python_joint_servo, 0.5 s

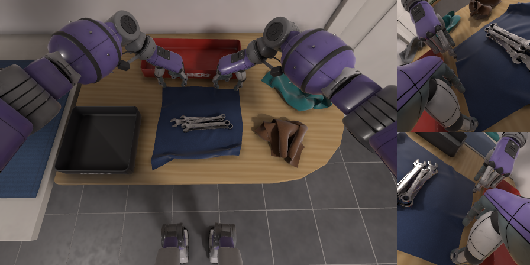R joints 71 26 -54 63 85 -65 -67, 542 -94 30, 0 2 -100, 11 99 2, 30, tips 15 16 124, 15 78 125, 6 43 75, -10 41 66. L joints 78 23 -63 54 94 -64 -75, 554 84 29, 0 -1 -100, -3 100 -1, 31, tips 15 -15 125, 15 -78 126, 6 -43 74, -10 -40 66. Torso joints 447. Base. Head 0 66. Camera 139 0 558, 41 0 -91, 0 -100 0
right.servo_j([1.234, 0.460, -0.944, 1.103, 1.492, -1.134, -1.168])
right.gripper.move(0.030)
right.move_thumb(0.015, 0.016, 0.124)
right.move_index(0.015, 0.078, 0.125)
right.move_middle(0.006, 0.043, 0.075)
right.move_ring(-0.010, 0.041, 0.066)
left.servo_j([1.353, 0.409, -1.107, 0.946, 1.649, -1.121, -1.302])
left.gripper.move(0.031)
left.move_thumb(0.015, -0.015, 0.125)
left.move_index(0.015, -0.078, 0.126)
left.move_middle(0.006, -0.043, 0.074)
left.move_ring(-0.010, -0.040, 0.066)
torso.move(0.447)
base.move(0.000, 0.000, 0.000)
head.move(-0.001, 1.153)

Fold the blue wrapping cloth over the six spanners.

right.servo_j([1.209, 0.463, -0.941, 1.094, 1.491, -1.117, -1.193])
right.move_index(0.014, 0.078, 0.125)
right.move_ring(-0.010, 0.041, 0.067)
left.servo_j([1.327, 0.407, -1.105, 0.941, 1.642, -1.102, -1.318])
left.move_thumb(0.015, -0.016, 0.125)
head.move(-0.001, 1.150)
